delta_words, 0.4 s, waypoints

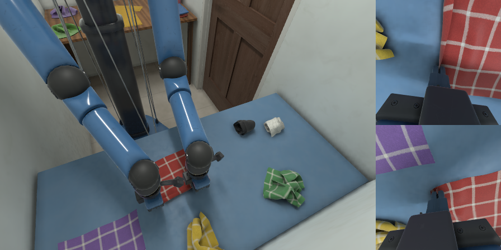R -97 675 177, 2 100 -3, -38 4 92, 3. L 45 676 236, 1 100 -3, -38 3 92, 2. Base. Camera 1444, 2 79 61, 100 -2 0

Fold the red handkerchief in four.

R left 1 near 1 open 11 L near 1 open 12 B500500500
